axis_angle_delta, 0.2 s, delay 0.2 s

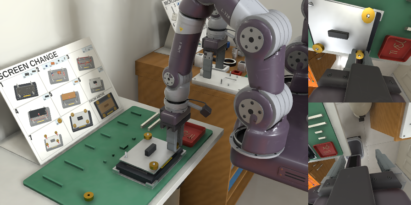R 345 -187 177, 0 0 -100, 0 -100 0, 94. L 309 145 61, -1 0 -100, 0 -100 0, 24. Base. Camera -127 947 682, 47 -75 -47, -84 -54 1

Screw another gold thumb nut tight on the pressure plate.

right position: 0.0 0.0 0.0; rotation: -0.54 0.84 -0.01 0.1
left position: 0.1 0.0 0.0; rotation: -0.01 0.00 -1.00 53.7; gripper: 1.8
base: 0.0 0.0 0.0
